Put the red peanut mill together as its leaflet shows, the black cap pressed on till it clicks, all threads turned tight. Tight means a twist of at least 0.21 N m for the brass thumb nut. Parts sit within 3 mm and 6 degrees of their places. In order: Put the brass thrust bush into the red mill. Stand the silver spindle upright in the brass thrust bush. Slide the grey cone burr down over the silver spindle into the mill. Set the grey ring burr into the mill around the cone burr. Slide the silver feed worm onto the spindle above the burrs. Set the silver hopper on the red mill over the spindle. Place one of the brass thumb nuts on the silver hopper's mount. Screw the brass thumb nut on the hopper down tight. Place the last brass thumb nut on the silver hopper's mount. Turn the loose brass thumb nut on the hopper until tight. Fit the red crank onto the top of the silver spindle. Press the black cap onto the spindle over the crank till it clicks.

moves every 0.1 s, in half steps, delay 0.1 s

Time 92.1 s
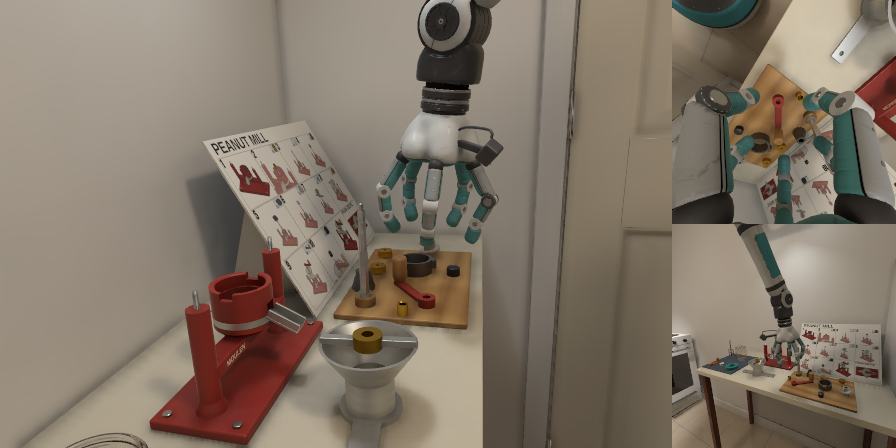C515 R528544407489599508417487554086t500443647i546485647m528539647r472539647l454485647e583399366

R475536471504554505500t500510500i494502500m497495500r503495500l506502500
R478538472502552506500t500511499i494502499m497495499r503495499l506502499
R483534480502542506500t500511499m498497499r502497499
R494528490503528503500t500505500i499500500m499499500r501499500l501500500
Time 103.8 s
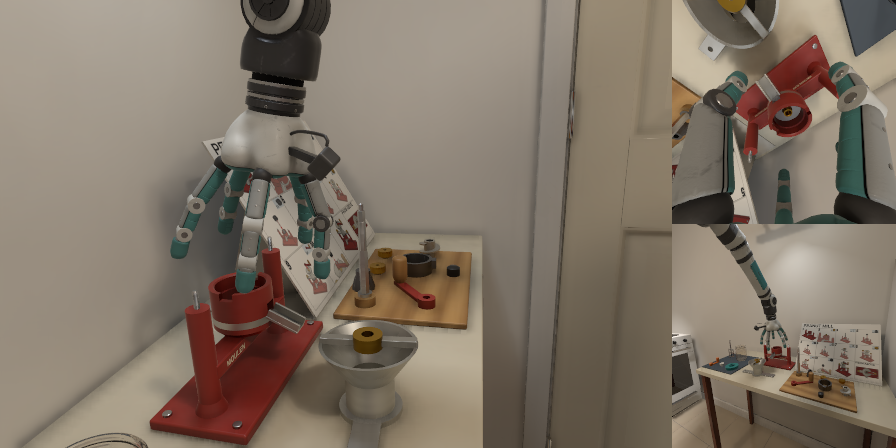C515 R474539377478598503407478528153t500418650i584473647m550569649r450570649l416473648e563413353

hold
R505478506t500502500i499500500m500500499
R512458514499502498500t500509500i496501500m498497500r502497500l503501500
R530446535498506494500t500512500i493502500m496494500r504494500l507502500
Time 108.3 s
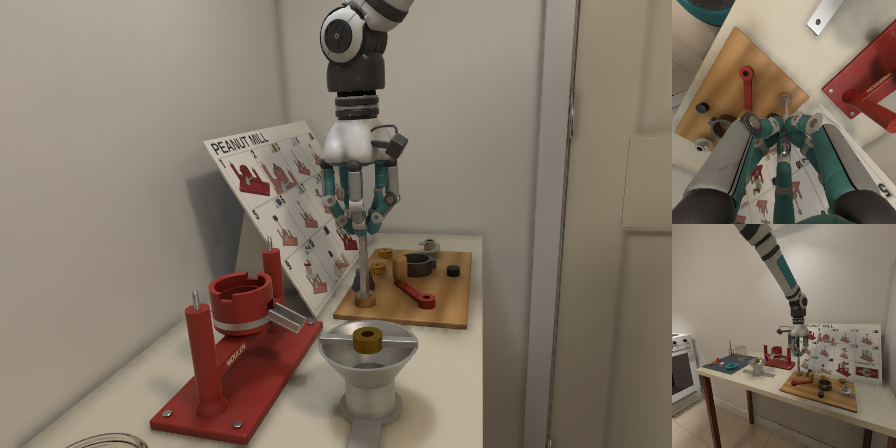C515 R505545416500600500412500547010t500486647i514496647m508511647r493510648l488496648e570416373

Rt500503499i498500499m499498499r503495500l503501498
Rt500505497i493502496m495494495r505492494l508503495
Rt500509494i487504492m491489491r509488489l514505491
Rt500512492i484506489m489486489r511485486l517506488
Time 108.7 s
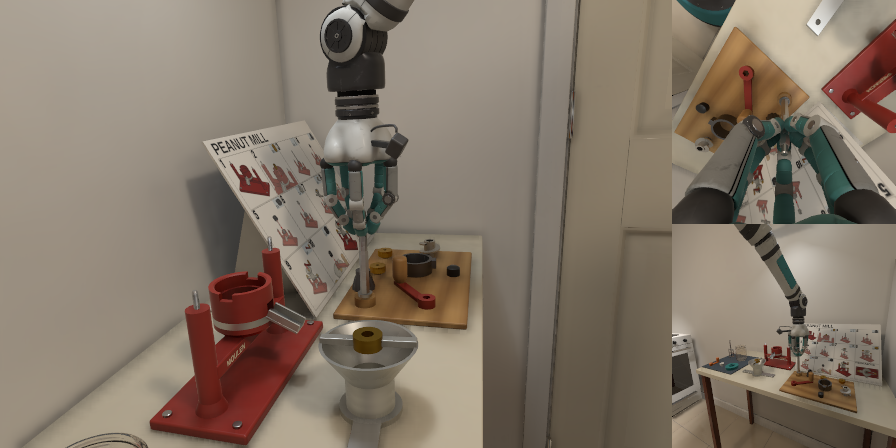C515 R505545416500600500412500548007t500488647i513496647m507509647r494509649l490496648e570416373

Rt500511493m490487490r511485488l516506489
R502488499i485505490r510486489
R502464499i485505491
R496444493l516505490
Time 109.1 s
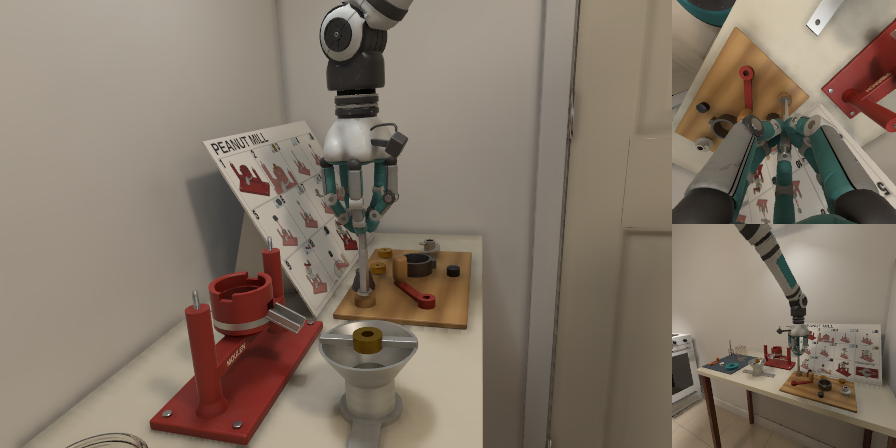C515 R505543416500600500412500547006t500488646i512496646m507509647r495508647l490497647e571416373

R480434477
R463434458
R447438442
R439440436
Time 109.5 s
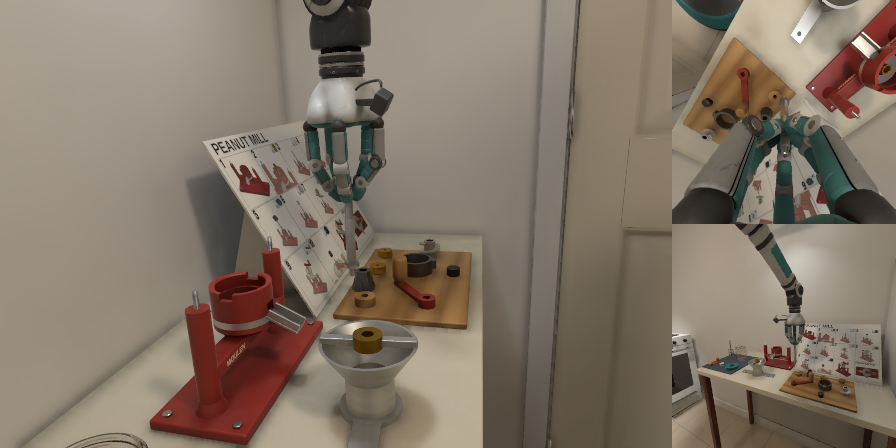C515 R499530410500600500412500547006t500489646i512496646m507509647r495508647l491497647e572410368

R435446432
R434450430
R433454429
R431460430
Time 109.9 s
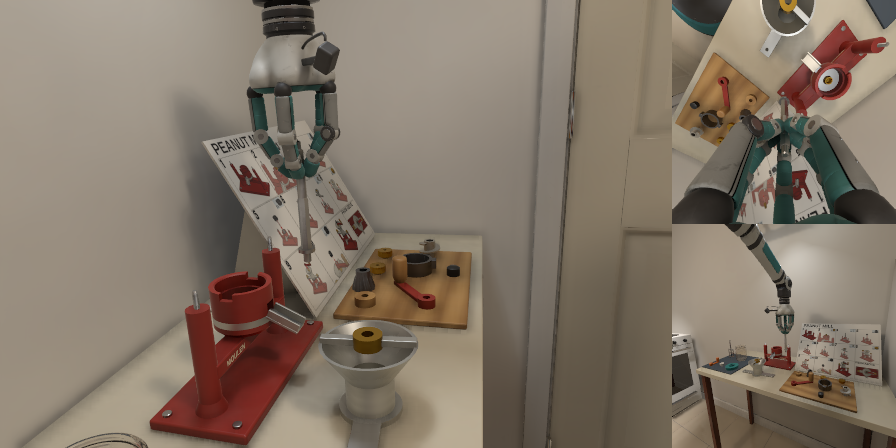C515 R484518395500600500412500548005t500489646i513497647m506510646r495507647l491498647e569409360

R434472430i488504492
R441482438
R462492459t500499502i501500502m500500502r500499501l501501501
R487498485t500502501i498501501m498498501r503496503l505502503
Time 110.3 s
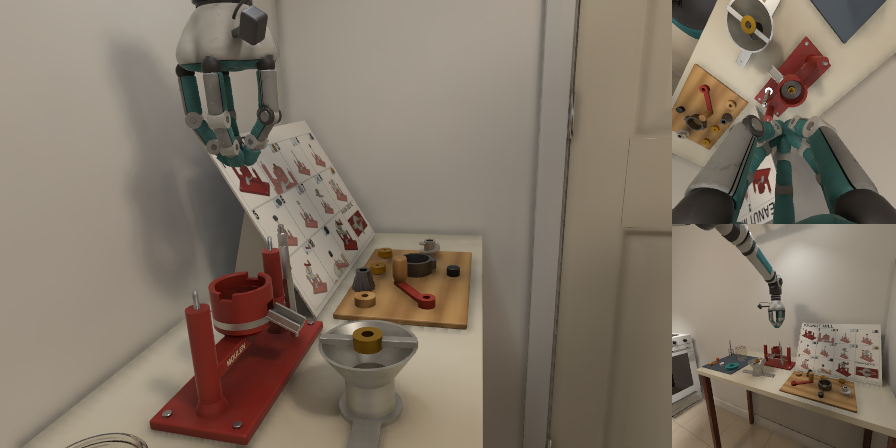C515 R470513381500600500412500547002t500490646i510497645m506508646r495506646l492497646e562414353

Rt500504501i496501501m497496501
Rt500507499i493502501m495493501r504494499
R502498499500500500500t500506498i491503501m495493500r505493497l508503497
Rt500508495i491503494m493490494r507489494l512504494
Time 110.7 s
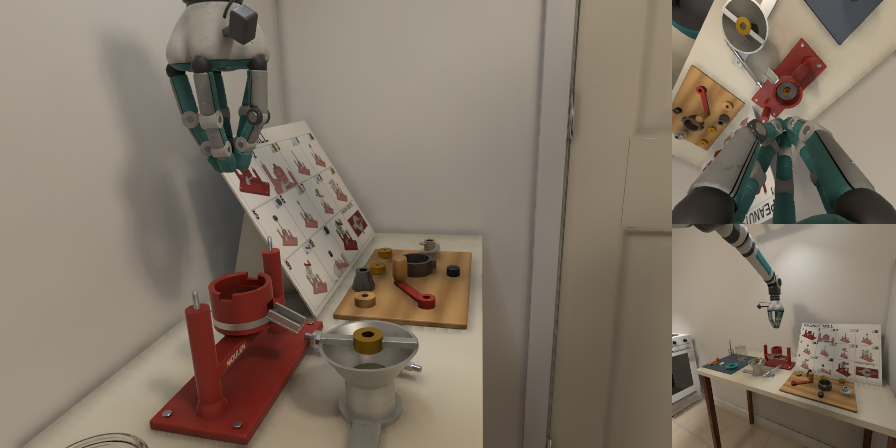C515 R469513380500600500412500548005t500489649i511496650m507509652r495509652l491497651e561415353

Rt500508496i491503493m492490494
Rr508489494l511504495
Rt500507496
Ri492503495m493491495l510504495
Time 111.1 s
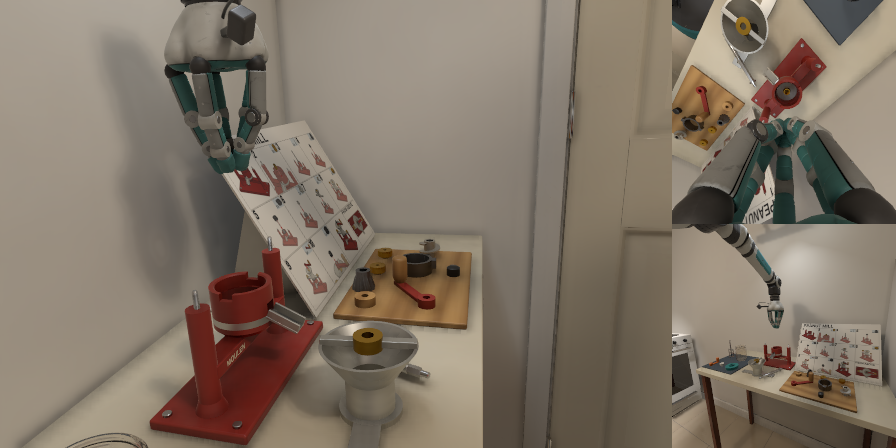C515 R469513380500600500412500548004t500490648i510497649m507508651r495508652l491497651e561416352

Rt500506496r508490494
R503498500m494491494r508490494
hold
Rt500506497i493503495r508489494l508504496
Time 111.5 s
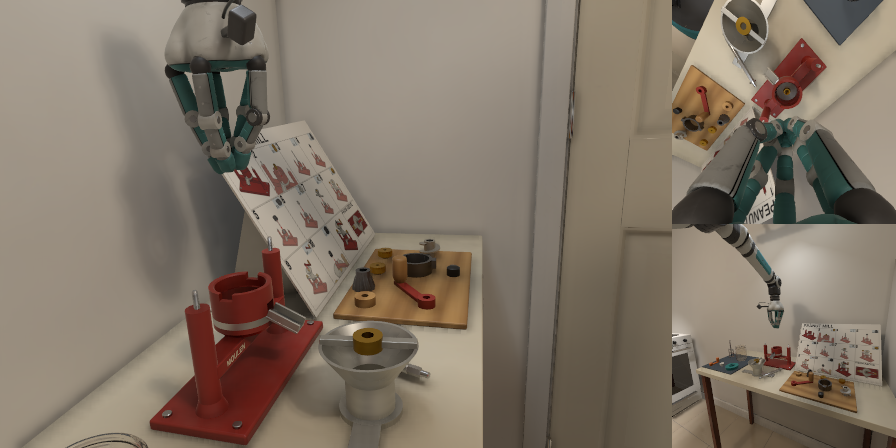C515 R469513380500600500412500548004t500490648i510497649m507508651r496509651l493498651e561416353

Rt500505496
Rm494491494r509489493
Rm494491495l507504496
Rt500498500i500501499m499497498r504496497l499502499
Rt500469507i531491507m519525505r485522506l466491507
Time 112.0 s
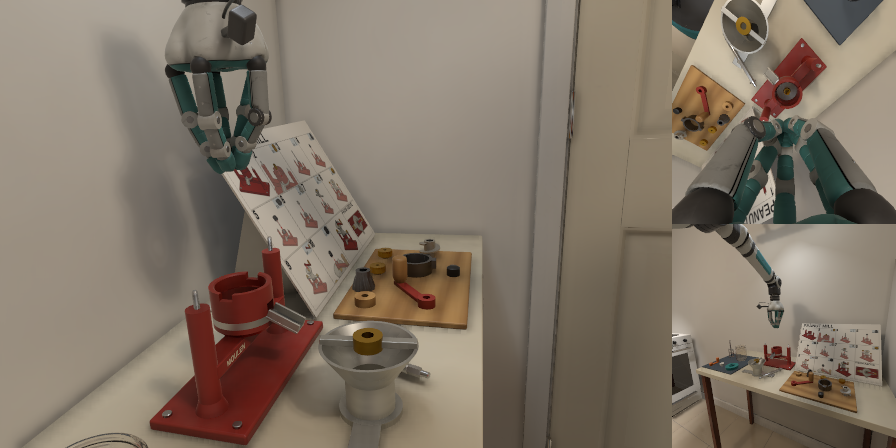C515 R469513380500600500412500548004t500489647i510496648m508508651r497508651l493498650e561416353

Rt500433504i561482505m540555501r464552502l430480502
Rt500433500i564480500m541557497r458557496l425477497
Rt500457495i551484492m527539493r468542492l441481490
Rt500477493l476491492
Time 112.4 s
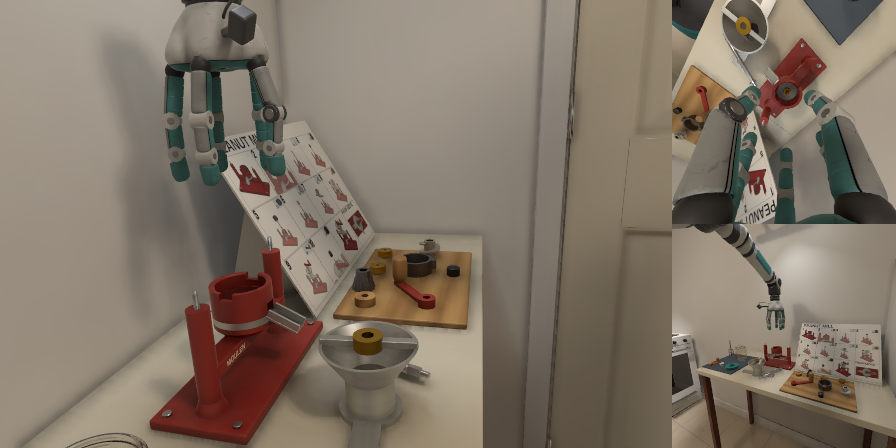C515 R469513380500600500412500548111t500431653i560481655m541551656r470548656l440483657e561416353

Rt500488495i512495494m506511494r490512494l488495494
Rt500493497i504498498r494506497l492496496
Ri501499499m502505497
Rt500506500i497501500m498498500r504492501l492497496
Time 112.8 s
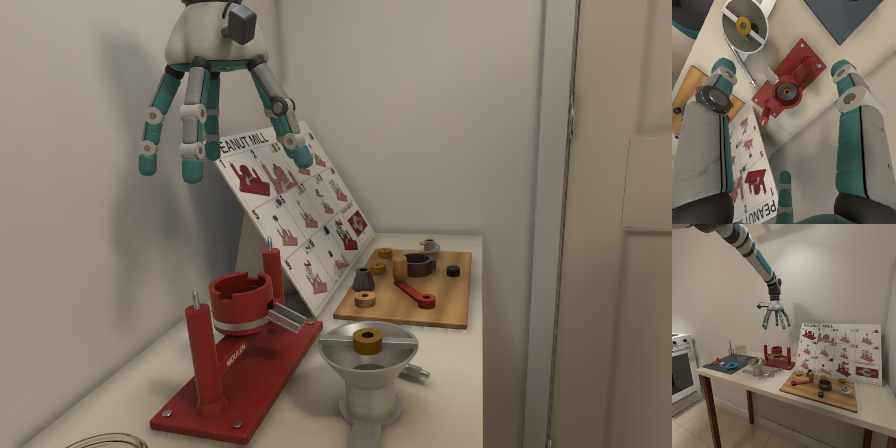C515 R469513380500600500412500548158t500409647i585473647m552569648r452570648l417475650e561416353

Rt500526507i494502502m488484506r511483505l493497496
Rt500531508i493502502r511483505
Rt500533505i492502502m487484504r511483503l498499499
Rt500537499m487484502r512483501
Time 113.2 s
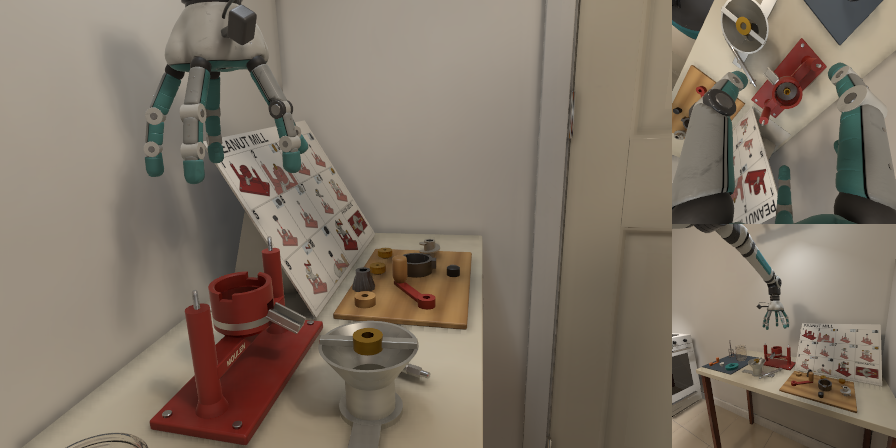C515 R469513380500600500412500548138t500423651i582474648m548564650r456561650l408471645e561416353

Rt500539493i494502500m487484501r512483500
Rt500537488i495502500m488484500r512484499
Rt500535481i494502500m488484498r512484497
Rt500531476i494502500m488484497r511484496
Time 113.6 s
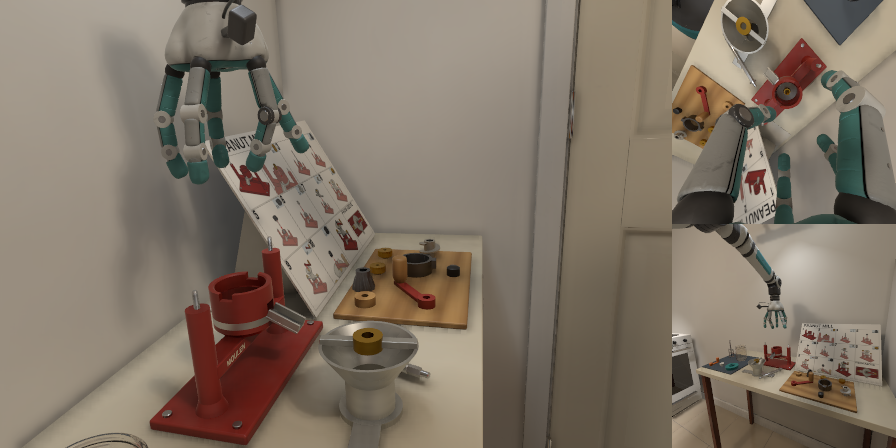C515 R469513380500600500412500548066t500477648i573476649m531542653r472539652l407470644e561416353

Rt500525479i494502500m489484496r511484495
Rt500519484i494502499m489484494r511485493
Rt500515488i494502499m489485493r511486492
Rt500514487i494502499m489486492r510486491
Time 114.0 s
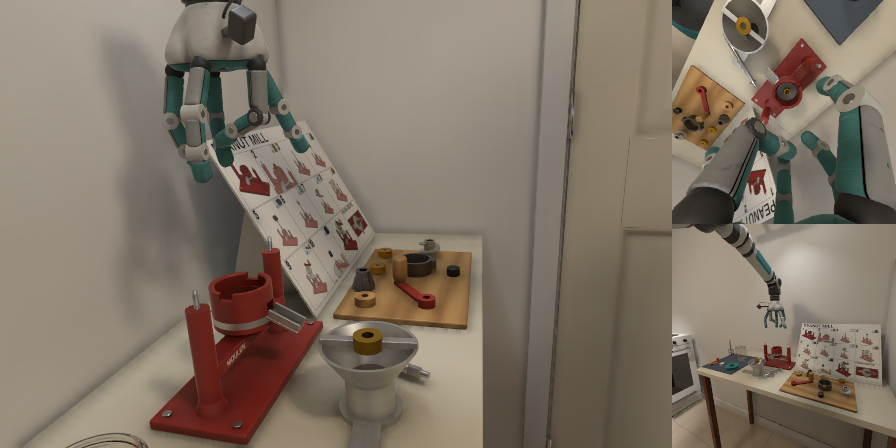C515 R469513380500600500412500548027t500512622i566479649m517523649r486520646l407470644e561416353

R508506501t500512487i494502499m490486491r509487490
R518520503t500508490i494502498m490487490r509487489
R529542506499504498500t500503492m491487489r509488489
R542564509496508495500t500501494m490489488r510490488
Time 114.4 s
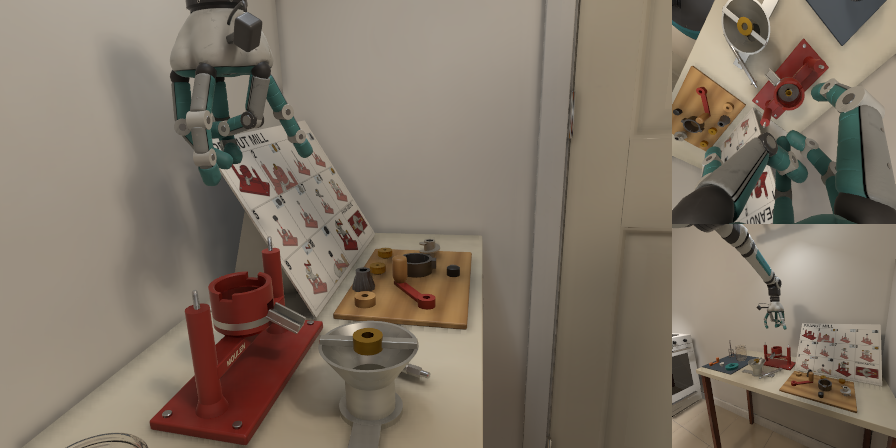C515 R470515380500600500412500548013t500526608i559481648m507508641r495505637l407470644e562415353

R550578509493510492500t500500496m489490488r511491487
R552580511492512491500m488491488r511493487
R553582509494514490500m489491487r511494486
R553582509494514490500m491491487r508494486
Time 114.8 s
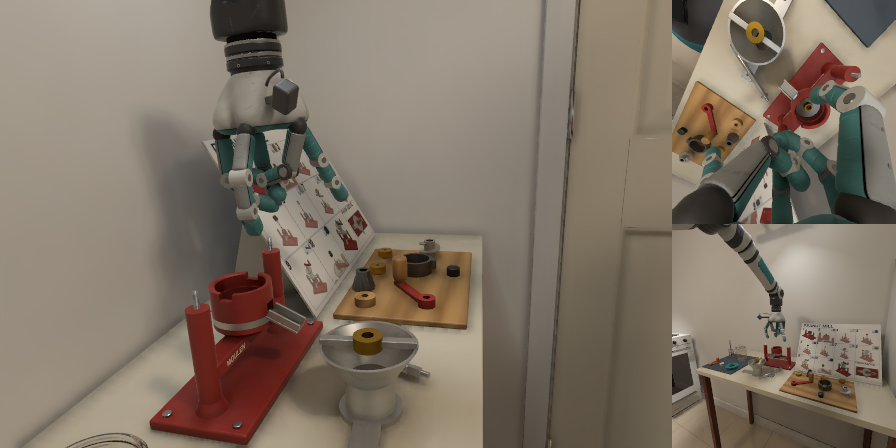C515 R481532382506600496416507554011t500528600i556482646m502499633r503490620l407470644e561418356

R553578509494512490500m491491486r508495485
R553574509493510492500
R549560508496508495500m491492486
R536540505m491492486
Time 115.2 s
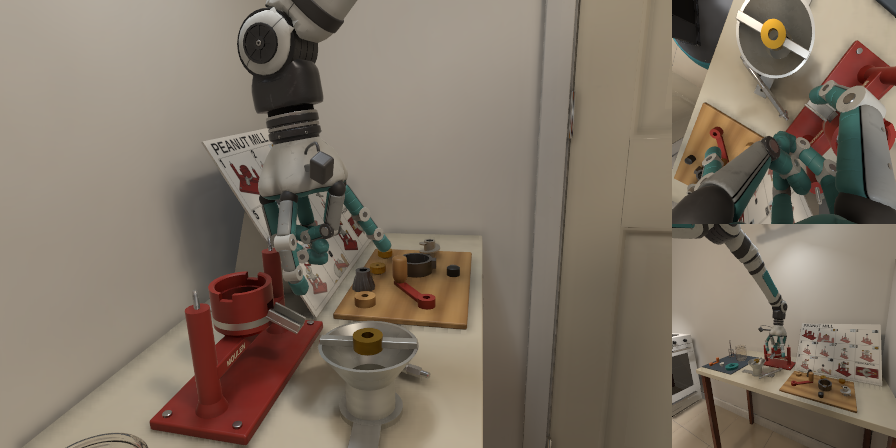C515 R492550384512599490422516561015t500529598i556482646m500495630r505488615l407470644e559424361

R523520502
hold
hold
hold
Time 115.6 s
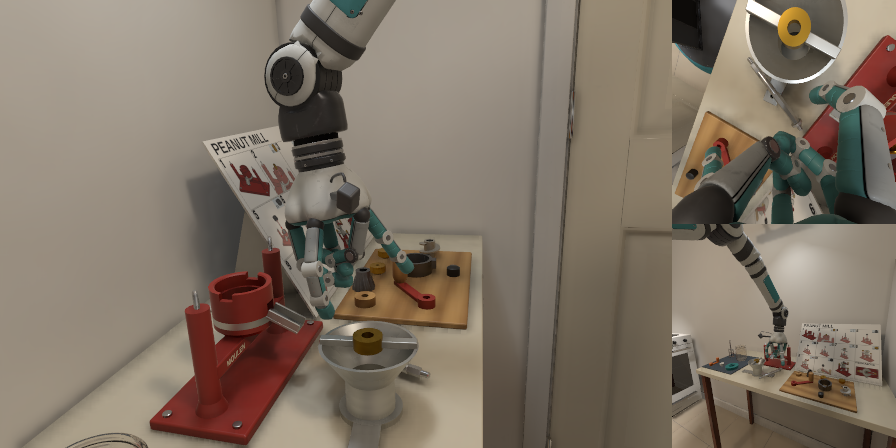C515 R498556384513599489424517562015t500529597i556482646m500495629r505488614l407470644e559425362

hold
Rr507495485
R503498500
Rm491492486
Rr507495485
Rm491492486
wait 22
Ri488504501l494498495
Ri492502503l502500501
Ri492502503l519506508
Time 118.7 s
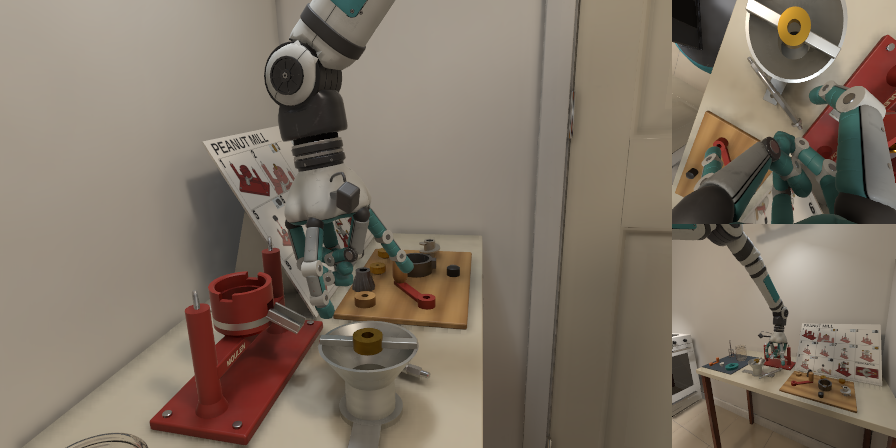C515 R498556385513599489423517562016t500529596i554483647m499494628r505488613l406470644e559425362

Ri491503502l519506508
Ri488504500l519506507
Ri487504500l520506505
Ri487504499l520506504
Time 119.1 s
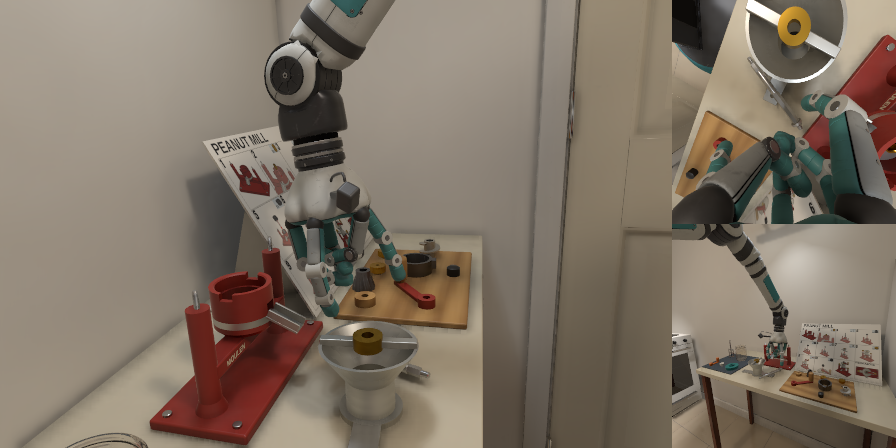C515 R498556385513599489423517562016t500529596i542486649m499494628r505488613l423475651e559425362

Ri487504498l520506503
Ri487504498m491492486l520507501
Ri491503498r507496485l520507500
Rl520507499
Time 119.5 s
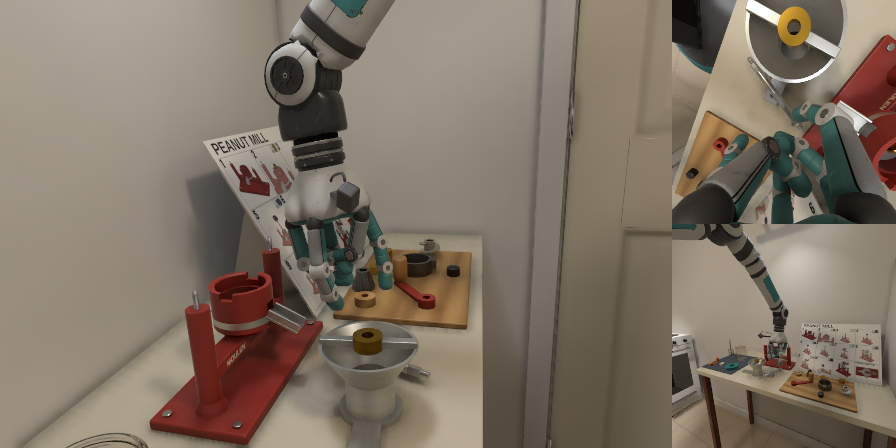C515 R498556385513599489423517562017t500529596i527491648m499493628r505488613l447482655e559425362

Rm490492486l516505497
Rr507496485l492497498
Rl507502497
Rl510503496
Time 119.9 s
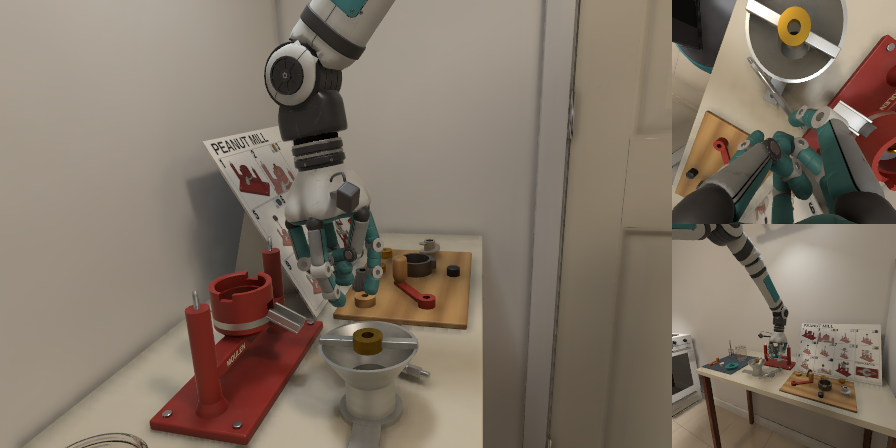C515 R498556385513599489423517562017t500530595i522493647m499493628r505488612l465488653e559425362

Rl515505496
Rl510503496
Rl507502497
hold
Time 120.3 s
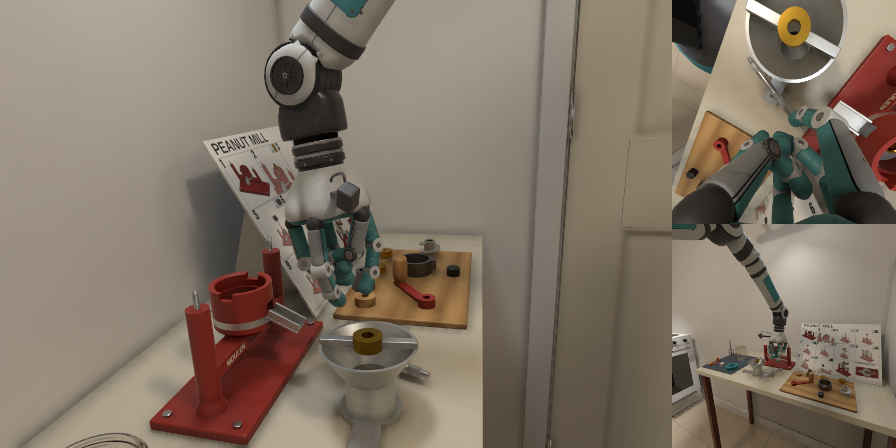C515 R498556385513599489423517562017t500530595i522493647m499493628r506488612l475492649e559425362

hold
hold
Rl500500499
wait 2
R503522497m492494489r506496488
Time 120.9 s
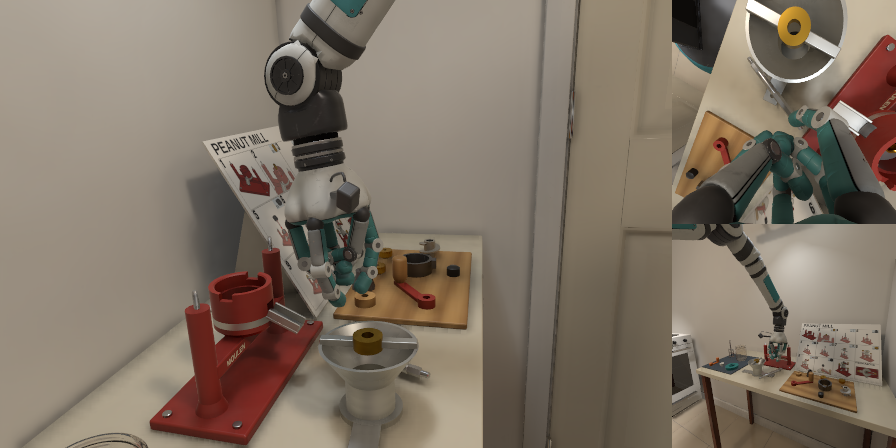C515 R498556385513599489423517562018t500530594i522493647m498493628r506488612l479493646e559425362

R503544497499500498500
R503548497
R506540498r506497489
R506532498
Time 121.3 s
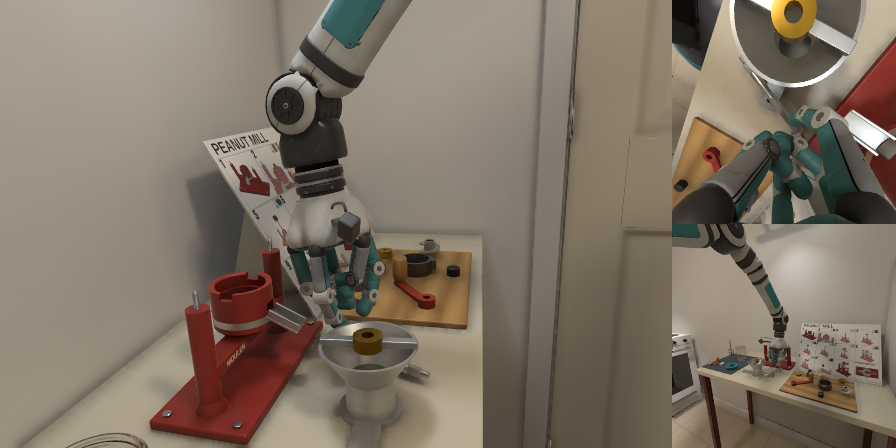C515 R498565384514598488424518562018t500530595i522493647m498493628r506488612l479493646e557431363

R504526499
R503524497
R503524497
R503524497t500498505m492494489
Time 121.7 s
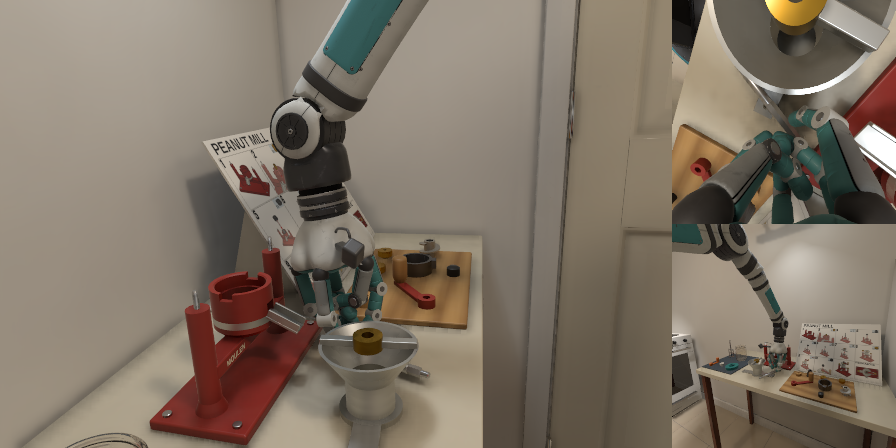C515 R499571384514598488424518562017t500530594i522493647m498493628r505488612l479493646e555435364

R504520499t500498505
R504512499t500498506
hold
hold
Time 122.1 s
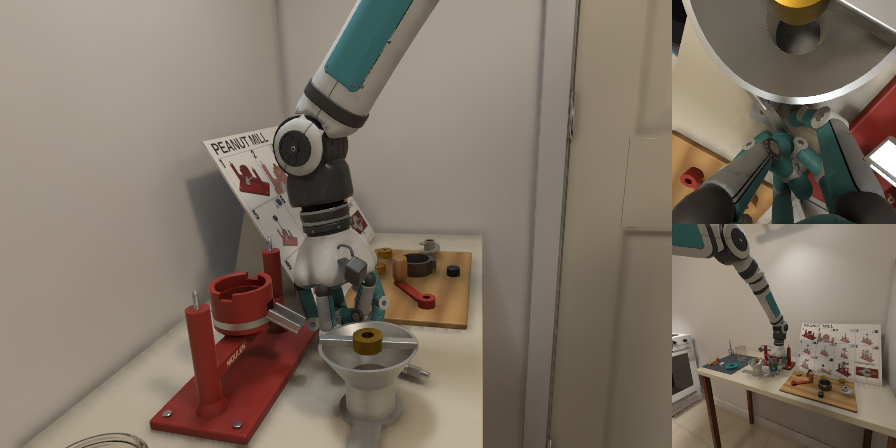C515 R499575384514598489424518562018t500530595i522493647m498493628r506488612l479493646e554438364

Rt500498505i494502500l506502500
Ri488504495l511504496
Ri487504493l513504493
Ri487504493l513504493
Ri488504492l512504492
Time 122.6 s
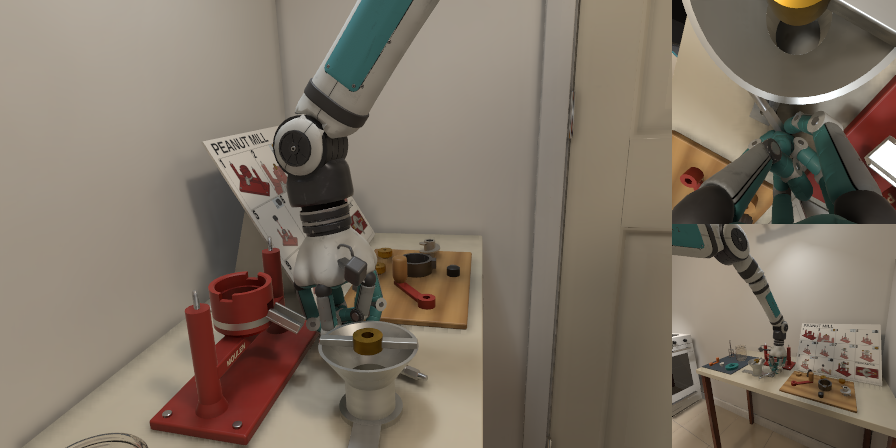C515 R499575384514598489424518562017t500530594i513496643m498493628r506488612l487496643e554438364

Ri488503492l512503492
hold
Ri488501493l512500493
hold
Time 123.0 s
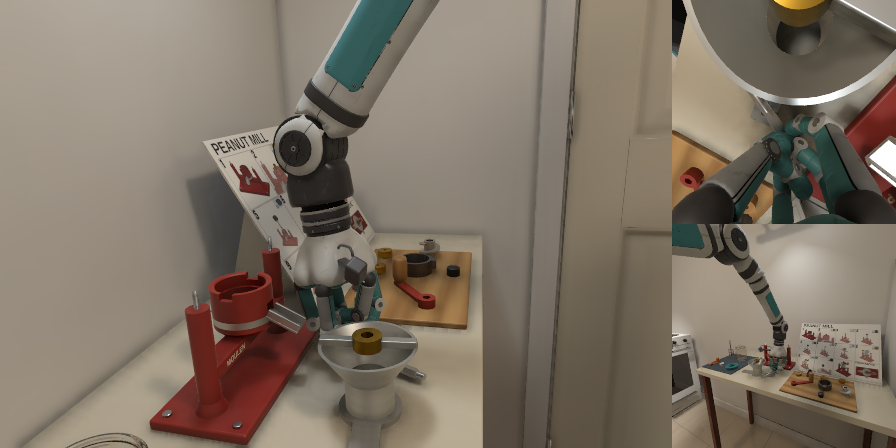C515 R499575384514598489424518562018t500530595i512499643m498493628r506488612l488499642e554438364

hold
R503490500
R503484503500498500500
R509488511500486500500
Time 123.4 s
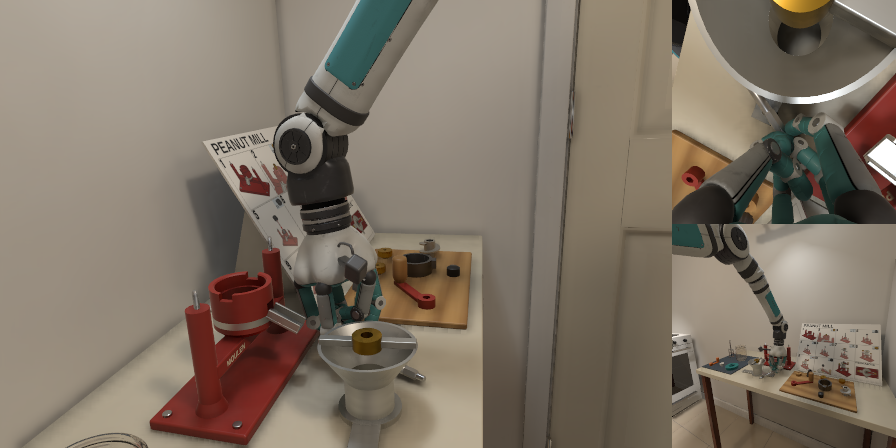C515 R499574384514598489423518562017t500530594i512498643m498493628r506488612l488498642e554438364

R517496520501472502500
R520500523501464502500
R521498521502462499500
R520498520500464497500
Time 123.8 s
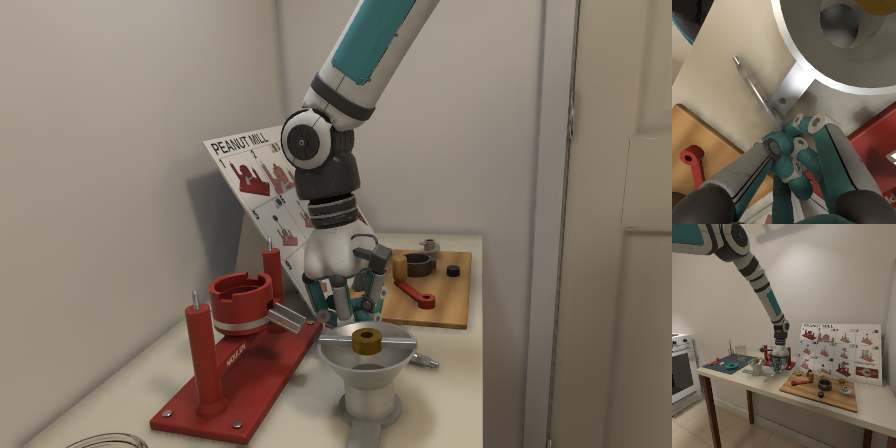C515 R502574388515599492412517544018t500530595i512498643m498493628r506488612l488498642e555436365

R517498520500472500500
R510504512500484500500
R505506503
R503504500
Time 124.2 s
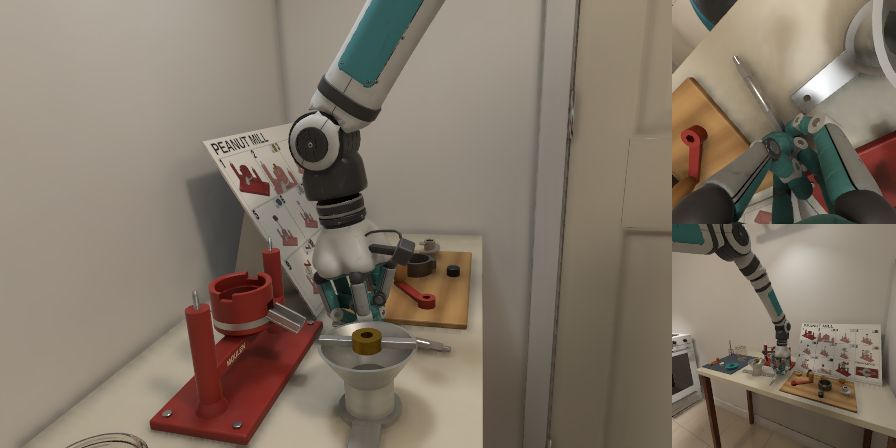C515 R505575392517598495406518528018t500530594i512498643m498493628r506488612l488498642e556436367

R502500499
hold
hold
Ri506498500l494498500
hold
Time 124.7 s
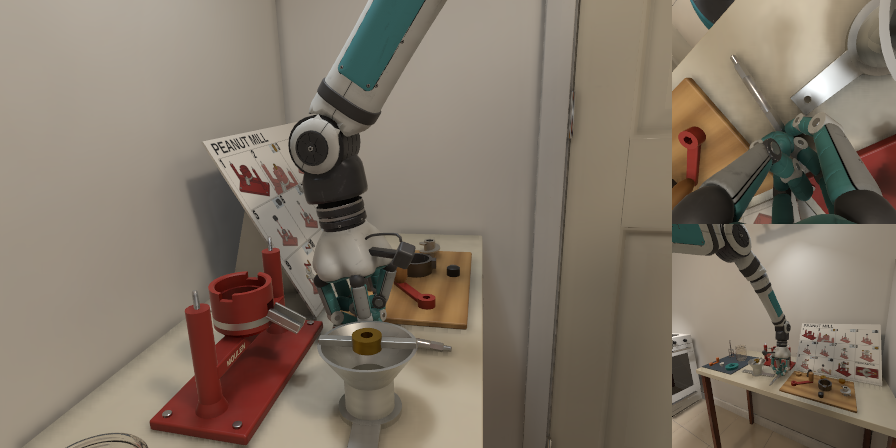C515 R505575391517598495406518528018t500530594i512498643m498493628r506488612l488498642e556437367

Ri506497500l494497500
Ri506497499l494497499
Ri508496502l492496502
Ri506497503l494497503
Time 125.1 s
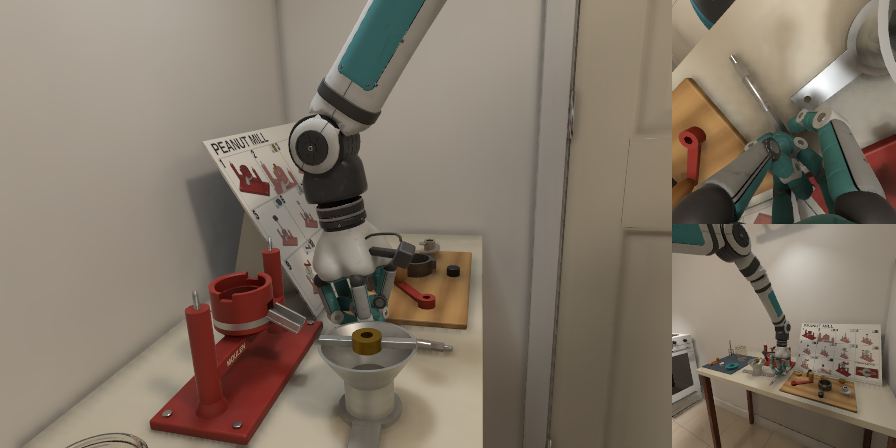C515 R505575391517598495406518528018t500530595i519496642m498493628r506488612l482495642e556437367

Ri502498503l498499503
Ri500499502l501500502
Ri499500502l501500502
hold
hold
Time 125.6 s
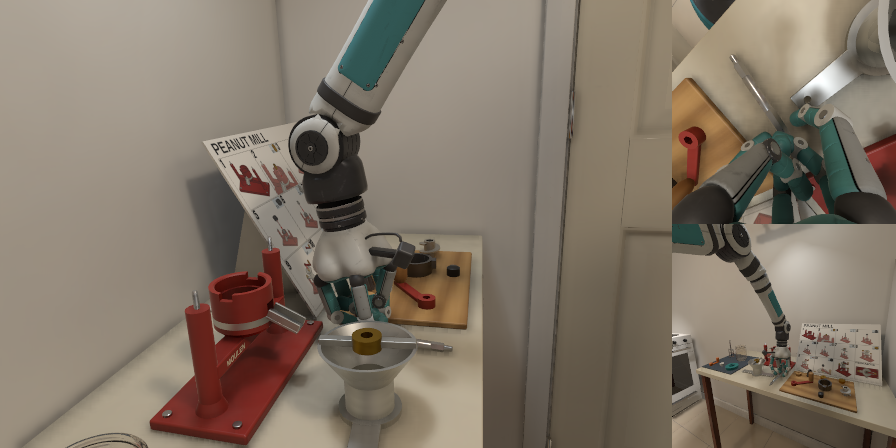C515 R505575391517598495406518528018t500530594i524493646m498493628r506488612l477493646e556437367

hold
R503474500m491492486r506496485
R503448500501504502500
R502422499504522502500
R504410499507544502500
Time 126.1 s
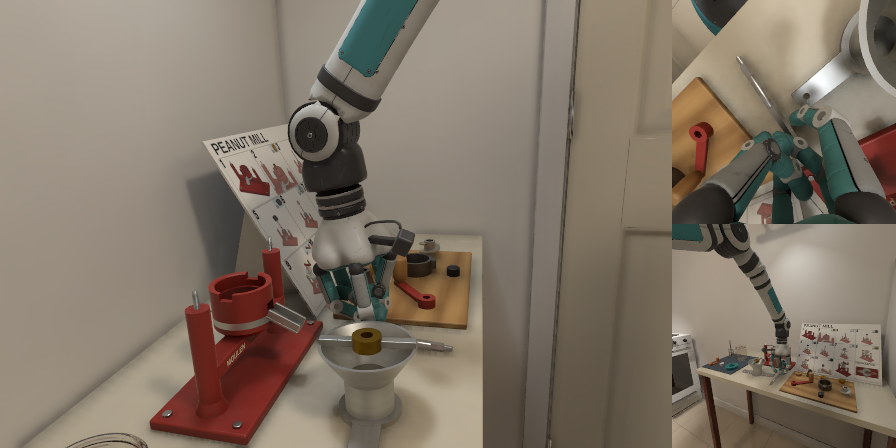C515 R505570392516599495406517529018t500530594i523493647m498492628r506488611l477493646e557432366

R506410498511568504500m490492486
R510418496514586504500
R515426495512592505500
R519432494511592506500
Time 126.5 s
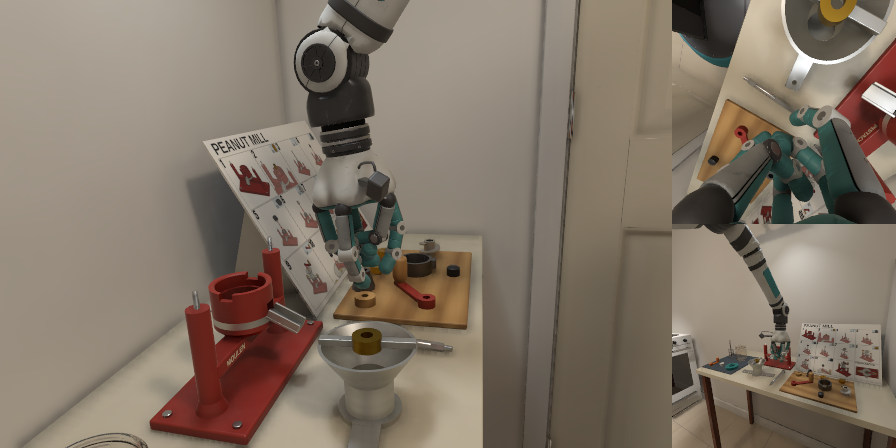C515 R506551391512599497430511571019t500530594i523493647m498492627r506488611l477493646e565417363

R527438492511592506500r506496485
R538446488508590506500
R551472482507584508500m491492486
R560498480504574507500
